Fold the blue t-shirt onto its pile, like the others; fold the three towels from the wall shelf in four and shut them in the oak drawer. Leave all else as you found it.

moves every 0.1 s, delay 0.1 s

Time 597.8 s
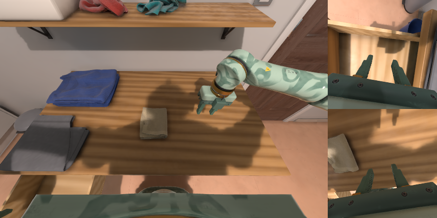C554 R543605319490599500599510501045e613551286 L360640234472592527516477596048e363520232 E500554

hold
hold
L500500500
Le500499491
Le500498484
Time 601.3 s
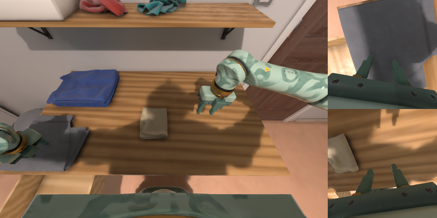C554 R543605319490599500599510501045e613551286 L370628291471594517549499587048e362531231 E500554

L542499523497510500500
L542500523497510499500
L542499523496510499500
L542499523496509500500
L542499523497509500500
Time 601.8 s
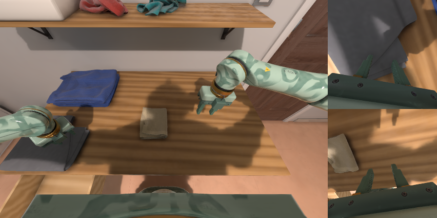C554 R543605319490599500599510501045e613551286 L393628304475596516564504577048e364550242 E500554

L542499523497510500500e518530534
L542499522497510500500
L542499522496510500500
L543499518496510500500
L545497512496511500500
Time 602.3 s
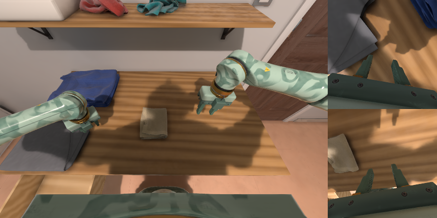C554 R543605319490599500599510501045e613552286 L416628316478597513577509563048e374567261 E500554

L548497507496512500500
L548497506496511500500
L548498506495511501500
L548498506495511501500
L548497506495511500500
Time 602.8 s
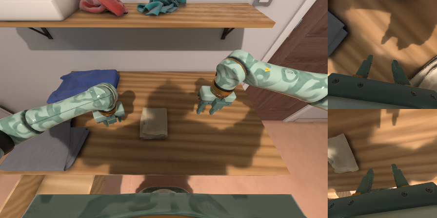C554 R543605319490599500599510501045e613552286 L442626322479597509588515545048e391574279 E500554

L548497505496511500500
L548497505496511500500
L548497506495511500500
L547497507495511500500e544503517
L548497506496512500500
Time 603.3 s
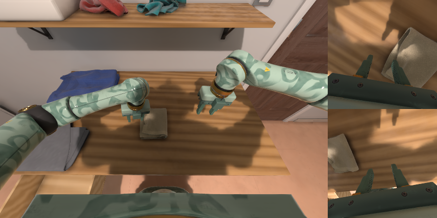C554 R543605319490599500599510501045e613552286 L468625325480598504595519524048e413574294 E500554

L548498506496512500500
L547497506496511500500
L546504505497508500500
L544514502
L532515500500501499500
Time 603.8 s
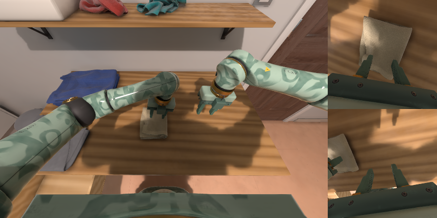C554 R543605319490599500599510501045e613551286 L494625328479598500598521502048e439574299 E500554

L514507499
hold
hold
hold
L500500500
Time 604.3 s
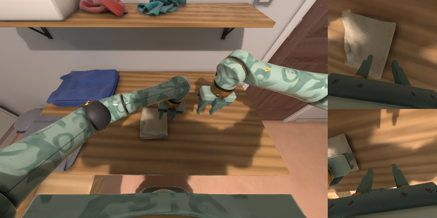C554 R543605319490599500599510501045e613551286 L502629328480598500598520501048e448576298 E500554

L499502500
L499508500500500501500
L499514500500500503500
L499516499501500504500
L499515499501500503500
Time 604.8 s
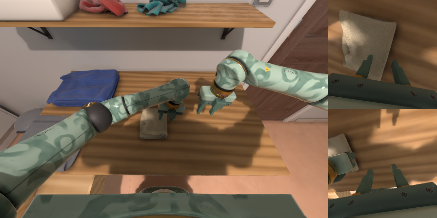C554 R543605319490599500599510501045e613551286 L502632329477597499597523501048e449577297 E500554

L499516500
L500514500
L500508499
L500502499
hold
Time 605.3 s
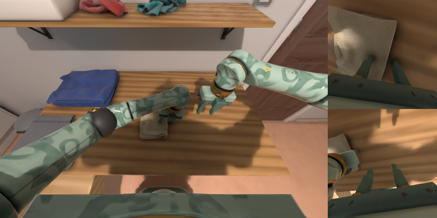C554 R543605319490599500599510501045e613551286 L502640328475597500597525502048e452580295 E500554

hold
L499500500500500500495
L497500500500500500489
L496500499
L496500499500500500493
L496500499
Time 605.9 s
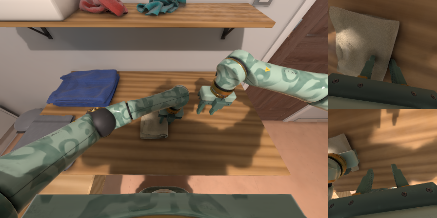C554 R543605319489599500599511501045e613551286 L501640328475597500597525502036e451580295 E500554

L496500500500500500490
L496500500500500500490
L496500500500500500495
L496500500e496504498
L496500500500499500492
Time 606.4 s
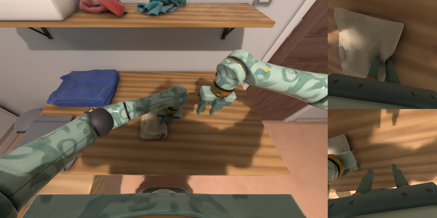C554 R543605319489599500599511501045e613551286 L499639328475597500597525501017e449581295 E500554

L497500499500499500492
L498500500500500500494
L498501500500500500494
L498502500500500500495
hold
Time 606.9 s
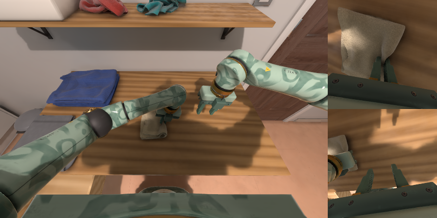C554 R543605319489599500599511501045e613551286 L498639328475597500597525502008e448581295 E500554

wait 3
L496495500500500499500
L494488500
L493485499499500498500
L494484499499500498500
L494484500500500498500
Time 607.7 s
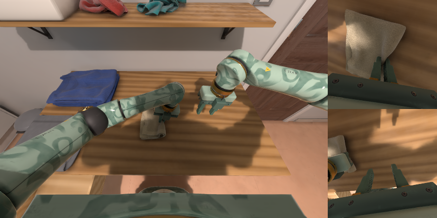C554 R543605319489599500599511501045e613551286 L496635328477597500597523502008e444580296 E500554

L494485500500500498500
L497490500
L499496500
hold
hold
